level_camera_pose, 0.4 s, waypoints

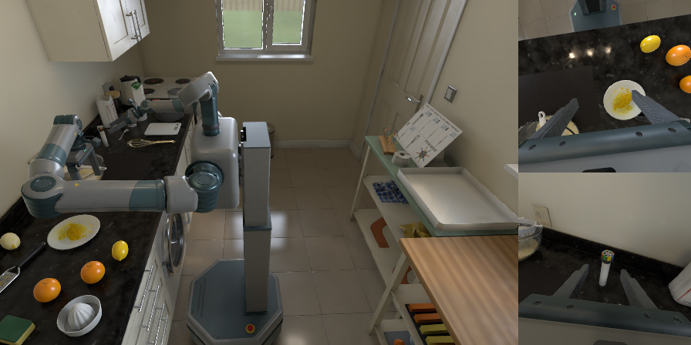R -884 829 1611, -86 42 -29, -32 0 95, 76. L -672 738 950, 0 100 0, 6 0 -100, 128. Base. Camera 950, 1 58 81, 100 -2 0
R279707653414542471468500595076 L332685487500600500506500400128 B500500500

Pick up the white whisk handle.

R266714649414542471468500595046
